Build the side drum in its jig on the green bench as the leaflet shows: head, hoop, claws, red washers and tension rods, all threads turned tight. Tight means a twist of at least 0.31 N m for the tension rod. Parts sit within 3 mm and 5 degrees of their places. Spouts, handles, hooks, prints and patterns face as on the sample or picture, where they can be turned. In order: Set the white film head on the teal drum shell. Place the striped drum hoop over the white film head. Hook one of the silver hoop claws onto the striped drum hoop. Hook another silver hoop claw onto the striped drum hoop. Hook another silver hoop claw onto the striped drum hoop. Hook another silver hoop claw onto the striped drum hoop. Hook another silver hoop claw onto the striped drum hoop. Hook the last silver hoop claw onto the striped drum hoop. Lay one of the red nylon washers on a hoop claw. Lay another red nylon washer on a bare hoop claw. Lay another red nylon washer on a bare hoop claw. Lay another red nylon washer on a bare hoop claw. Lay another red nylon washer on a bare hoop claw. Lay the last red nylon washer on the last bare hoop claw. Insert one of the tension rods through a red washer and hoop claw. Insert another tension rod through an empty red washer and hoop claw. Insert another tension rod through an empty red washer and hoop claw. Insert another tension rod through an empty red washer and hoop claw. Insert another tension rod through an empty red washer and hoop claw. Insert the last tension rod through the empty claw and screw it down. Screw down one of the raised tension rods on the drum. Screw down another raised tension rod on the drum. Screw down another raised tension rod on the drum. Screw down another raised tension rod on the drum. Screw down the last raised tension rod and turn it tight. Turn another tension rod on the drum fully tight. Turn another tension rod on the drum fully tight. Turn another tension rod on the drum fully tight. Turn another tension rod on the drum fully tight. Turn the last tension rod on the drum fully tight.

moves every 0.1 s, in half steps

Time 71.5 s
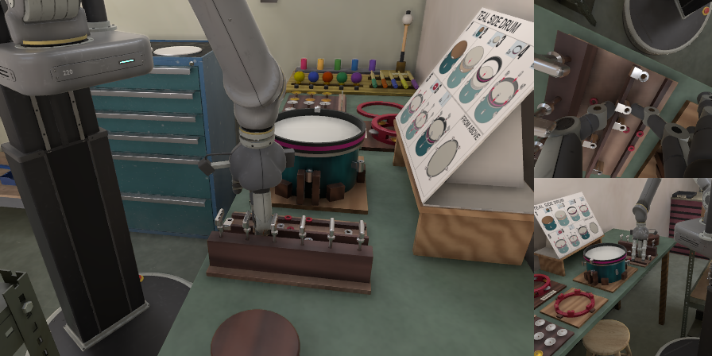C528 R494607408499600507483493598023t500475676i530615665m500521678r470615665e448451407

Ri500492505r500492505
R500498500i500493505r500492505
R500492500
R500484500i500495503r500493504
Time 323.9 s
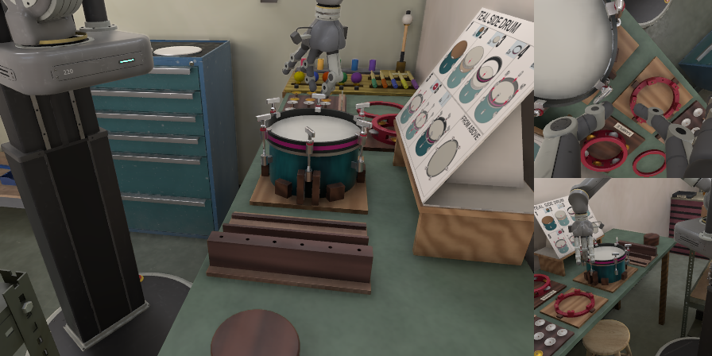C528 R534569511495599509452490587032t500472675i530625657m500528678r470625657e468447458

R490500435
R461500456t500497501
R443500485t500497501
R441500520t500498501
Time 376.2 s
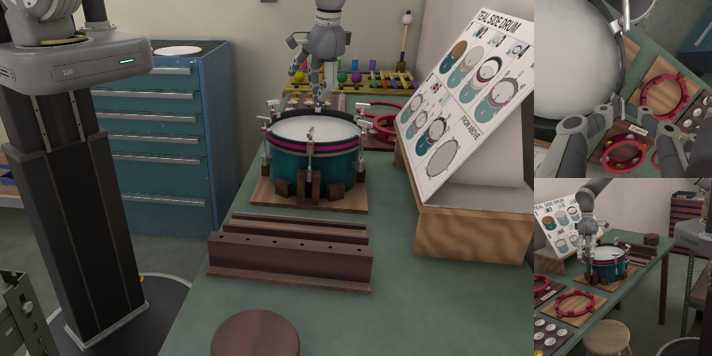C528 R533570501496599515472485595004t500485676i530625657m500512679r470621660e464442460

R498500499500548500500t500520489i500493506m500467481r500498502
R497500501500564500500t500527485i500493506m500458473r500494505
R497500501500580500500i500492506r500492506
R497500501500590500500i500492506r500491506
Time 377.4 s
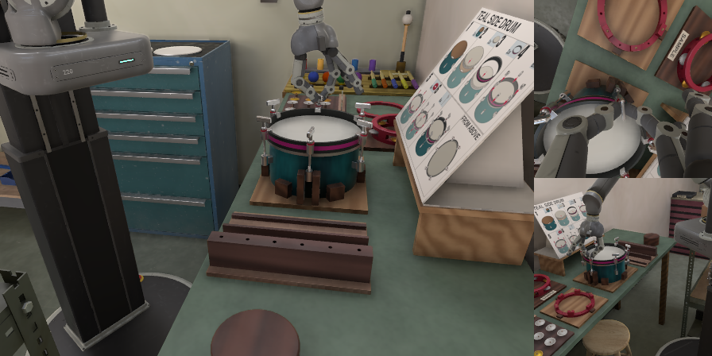C528 R532571502515599503598485516001t500487675i530599675m500510678r470598675e453434486

R502498501500572500500
R502498501500572500500r500497501
R502500501500572500500
R502500501498572499500i500498500
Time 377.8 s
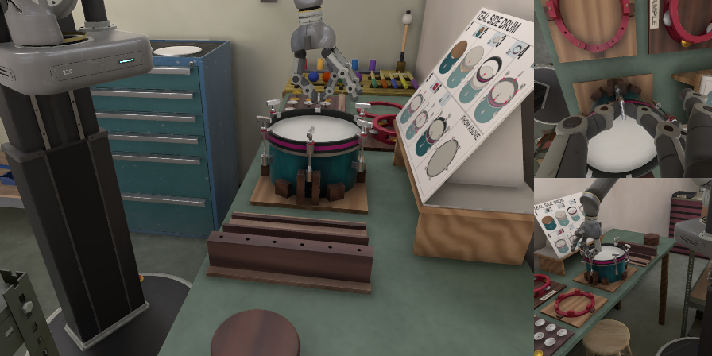C528 R532571502514599495591485462001t500486675i530597676m500510678r470594676e450436497

R502498501498572499500
R502498501500572500500
R502500501500572500500e493530550
R503500499500572500500
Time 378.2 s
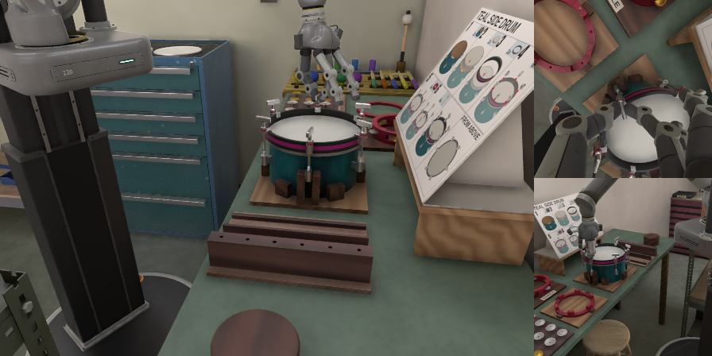C528 R532571502509599488558485420001t500486675i530595676m500511678r470594677e448441508

R503500499498574499500
R503500499498574499500
R503500499500574500500
R504500497500574500500
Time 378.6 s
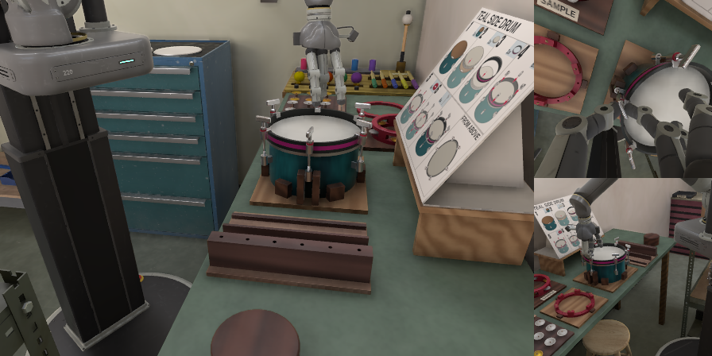C528 R532571502501599485506485401002t500486675i530595676m500511678r470594677e448448516

R504500497500574500500
R504500497500574500500
R502500496500574500500
R502500496500574500500
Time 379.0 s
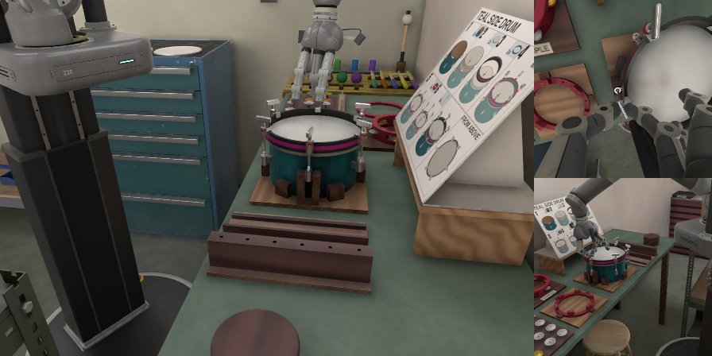C528 R532571502494599486459485410002t500486675i530595676m500511678r470594677e450455520

R502500496500574500500
R502500496500572500500
R500500496500556500500
R500500496500538500500
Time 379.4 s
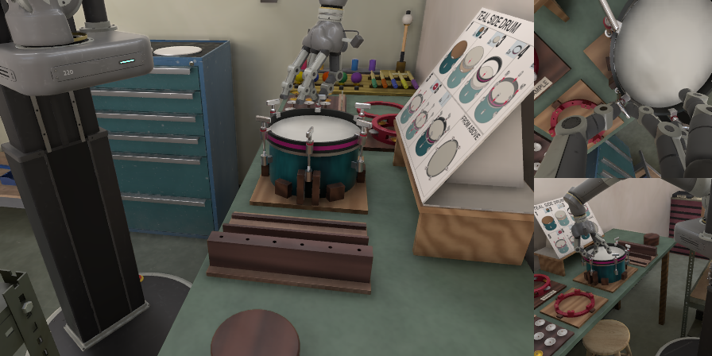C528 R533571502488599491421485440005t500485675i530595676m500514679r470594677e452459522

R500500500500496500500
Ri500499501m500455471
hold
hold
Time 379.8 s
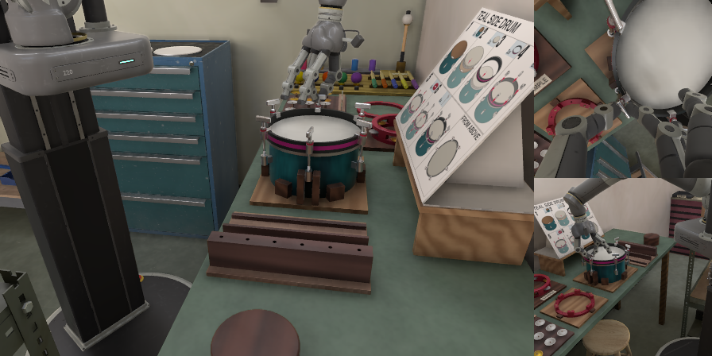C528 R533571502489599490425485435005t500485675i530595676m500514679r470594677e452459522

hold
hold
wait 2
R499500497500498500500t500523489m500461477
R499500497500488500500t500510496m500482492
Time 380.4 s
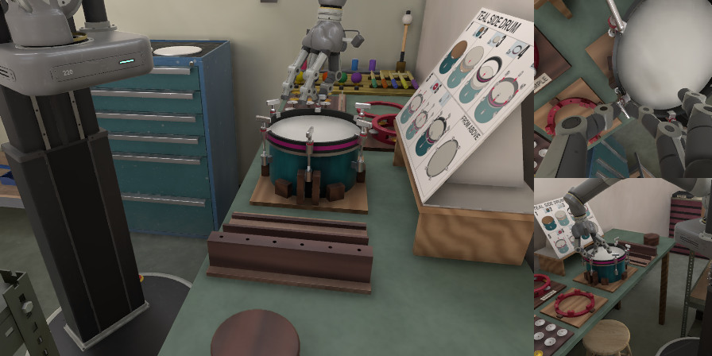C528 R533571502489599490427485433005t500485675i530594677m500513679r470594677e452459522

R499500497500474500500t500499500m500501500
R499498497499464502500t500498500m500502500
R498492495499456502500t500497500m500503500
R498486495500448500500t500496500m500504500
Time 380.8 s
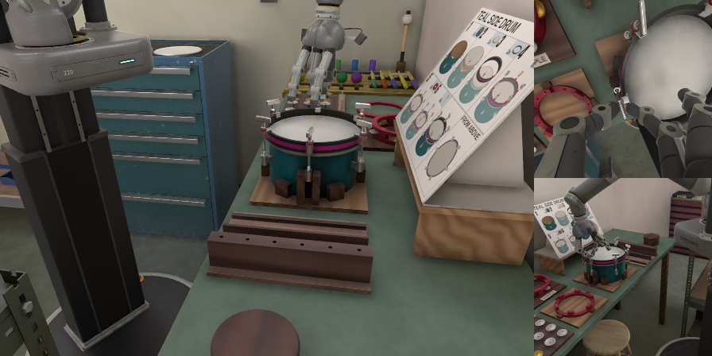C528 R533570502492599487452485414011t500482676i530594677m500516679r470594677e451456520

R500472491500444500500t500494500i500513494m500506500r500513494
R504460482500438500500t500494500i500519489m500504499r500520489
R510462465500428500500i500522486r500523486
R515474452500420500500t500499500i500517488
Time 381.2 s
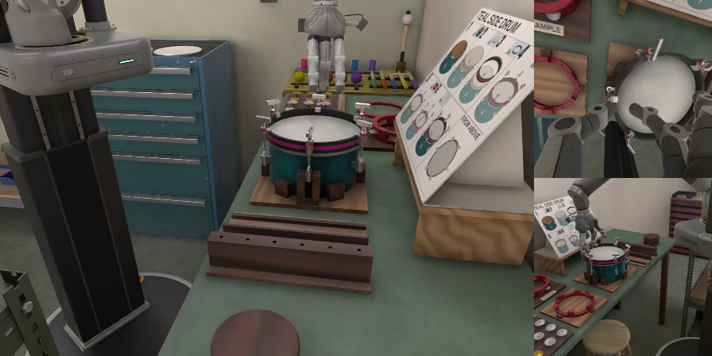C528 R535562496500599485502485401021t500476676i530615665m500520678r470616665e449446514

R519486443500412500500t500502500i500512491r500511491
R521494435500408500500t500502500i500506494r500506494
R522498433500406500500i500503497r500505496
R521500435500408500500i500502498e515472425
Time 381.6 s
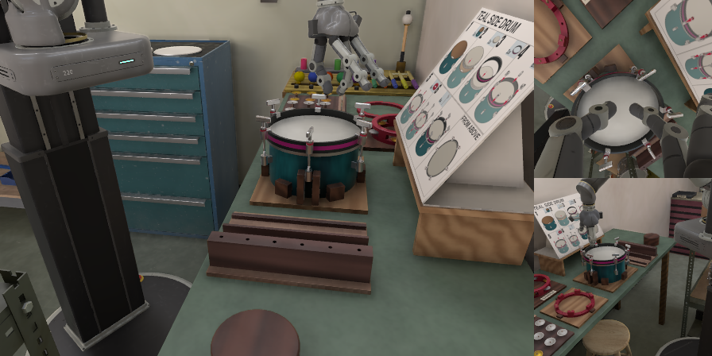C528 R539561484509599488560484421020t500478676i530621660m500520678r470623658e451438498

R520500436500412500500i500503497e516478423
R521500439500414500500e515484416
R520500441500416500500i500505496e515488414
R520498441503420499500i500503497e515494414
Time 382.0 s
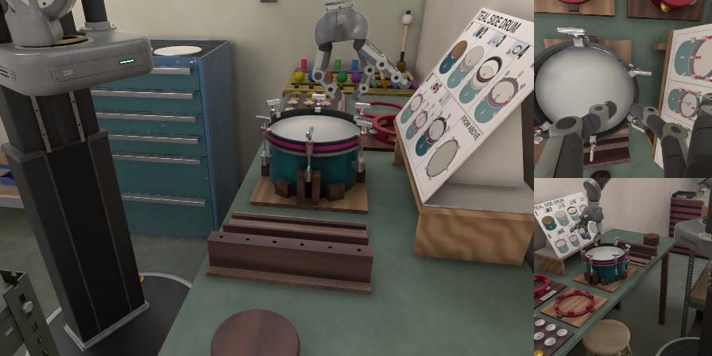C528 R544561469515599497597485484019t500478676i530622659m500520678r470624657e455434480

R520498441503420499500i500504496
R520502441500420500500
R520504441500420500500
R519514447500424500500
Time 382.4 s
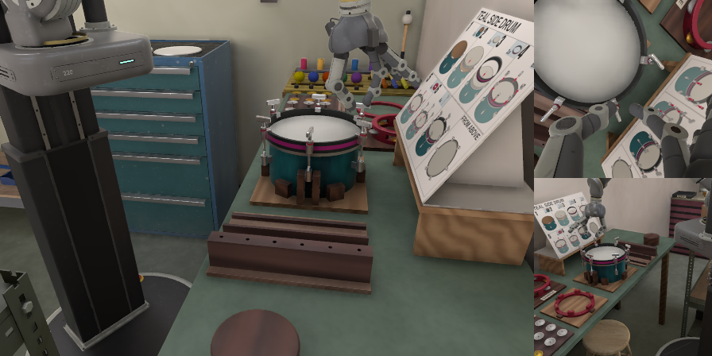C528 R549562456514599506589485544019t500478676i530625657m500520678r470624657e459436462

R518524451501432498500
R512532466502452501500
R507534481502474501500
R503528495
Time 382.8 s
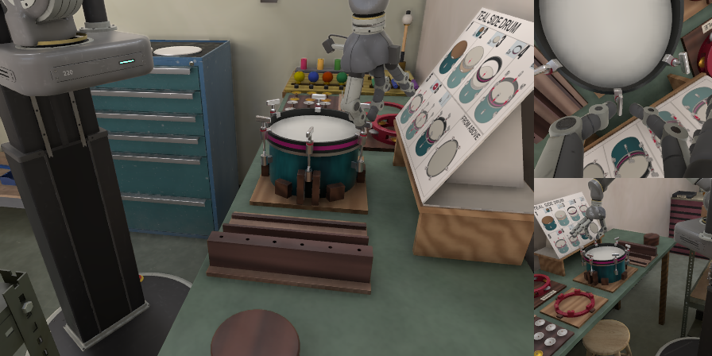C528 R551568450511599511571484568019t500478676i530625657m500520678r470624657e464443450

R498518499498498499500
hold
R500502500
hold
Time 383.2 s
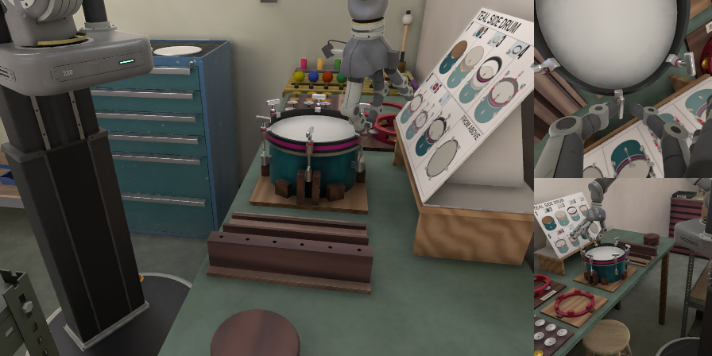C528 R552571450511599511570485569019t500478676i530625657m500520678r470624657e465444450

hold
R496500500t500502500m500497500
R493500501t500505500m500495500
Rm500495500
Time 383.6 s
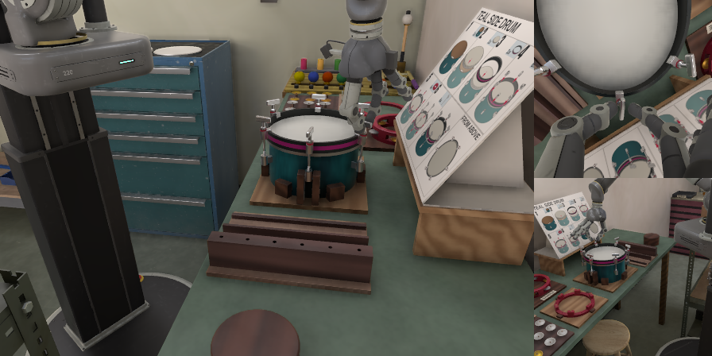C528 R551571450511599511571485569014t500480676i530625657m500517678r470624657e464443450

R498498499501502498500t500505500m500494500
Rt500505500m500494500
R500498500500504500500t500505500m500494500
R500500500500516500500t500499500m500494500
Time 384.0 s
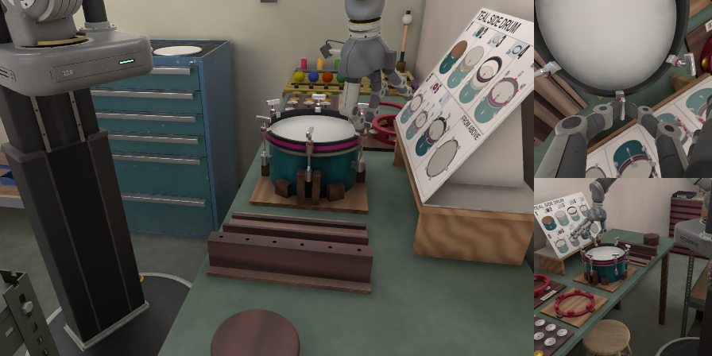C528 R551570449512599511573484566005t500484676i530625657m500512679r470624657e464443450

R500500500500530500500t500505498i500499501m500491496r500499501
R499500502500546500500t500516493i500494505m500476487r500496503
R497502501500562500500t500526486i500493506m500463476r500493506
R497500501500580500500t500528485i500492506m500460474r500493506
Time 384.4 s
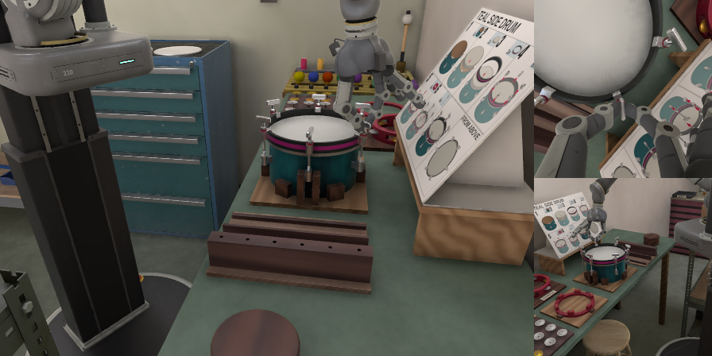C528 R551571450515599505594484531001t500486675i530619661m500510678r470620661e463441456

R499500502500592500500t500528485i500492506r500492506
R499500502500586500500t500527486i500492506m500459474r500492506e504504573
R499500502500576500500i500492505r500492506
R501500503500572500500i500492505r500492505
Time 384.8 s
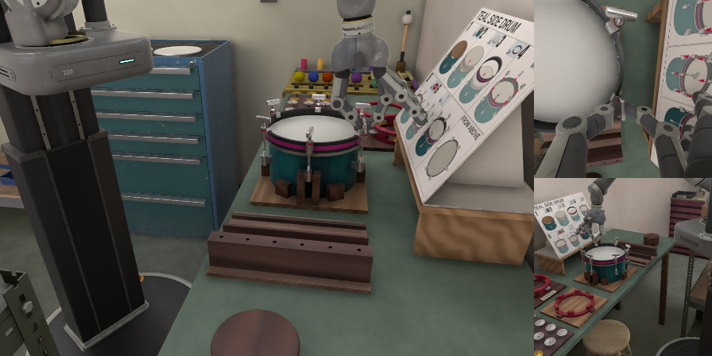C528 R550571450515599496594484469000t500486675i530609668m500510678r470611668e464442471

R501498503500572500500i500492505
R501500503499572502500i500492505r500497502
R502500501499572502500i500492505r500495503
R502500501500572500500i500491504m500459473
